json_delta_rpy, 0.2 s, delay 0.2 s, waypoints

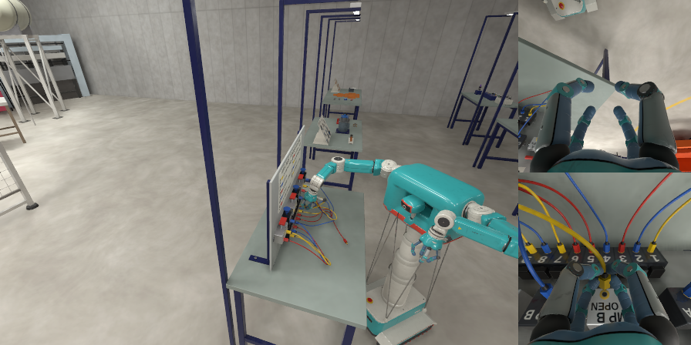R 572 -393 207, 19 -16 -97, 98 7 18, 12, tips 0 -9 120, 9 0 121, 0 17 122, -17 0 122. L 378 267 319, 20 -5 -98, -54 83 -15, 44, tips 0 28 123, 29 0 123, 0 -29 123, -29 0 123. Base. Camera 1360 758 1230, -32 -81 -48, -92 38 -2

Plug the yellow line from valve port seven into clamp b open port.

{"right": {"position": {"x": 0.1, "y": 0.5, "z": -0.1}, "rotation": {"roll": -0.1, "pitch": -0.1, "yaw": 0.6}, "grip": 0.00, "thumb": {"thumb_x": 0.0, "thumb_y": 17.0, "thumb_z": -11.0}, "index": {"index_x": -27.0, "index_y": 0.0, "index_z": -21.0}, "middle": {"middle_x": 0.0, "middle_y": -29.0, "middle_z": -19.0}, "ring": {"ring_x": 30.0, "ring_y": 0.0, "ring_z": -20.0}}, "left": {"position": {"x": -0.5, "y": 0.5, "z": 0.0}, "thumb": {"thumb_x": 0.0, "thumb_y": 0.1, "thumb_z": 0.0}, "index": {"index_x": 0.1, "index_y": 0.0, "index_z": 0.0}, "middle": {"middle_x": 0.0, "middle_y": -0.1, "middle_z": 0.0}, "ring": {"ring_x": -0.3, "ring_y": 0.0, "ring_z": 0.0}}, "base": {"forward": 0.1, "left": 0.0, "turn_left": 0.0}}
